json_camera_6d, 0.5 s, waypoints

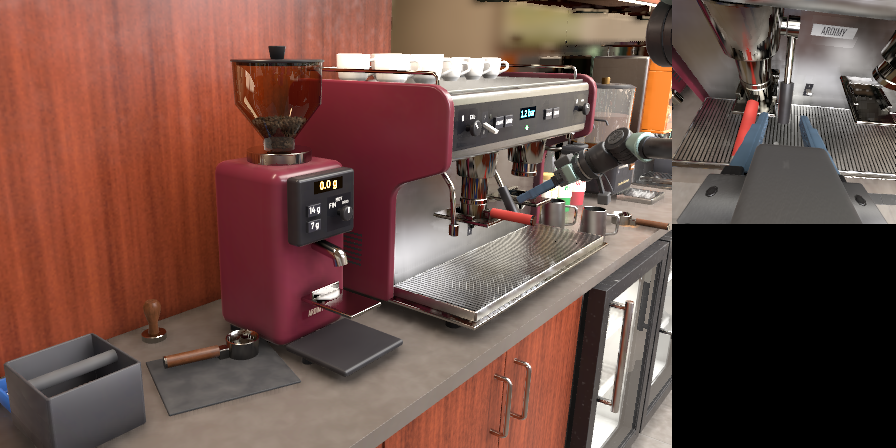R 453 -66 1448, -61 40 69, 67 -20 71, 46. Camera 586, 0 -96 -27
{"arm": {"position": [0.453, -0.066, 1.448], "rotation": [-0.419, -0.896, 0.146, 0.674, -0.199, 0.711], "gripper": 0.046}}

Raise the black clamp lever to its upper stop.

{"arm": {"position": [0.415, -0.047, 1.491], "rotation": [-0.420, -0.896, 0.147, 0.674, -0.199, 0.711], "gripper": 0.046}}
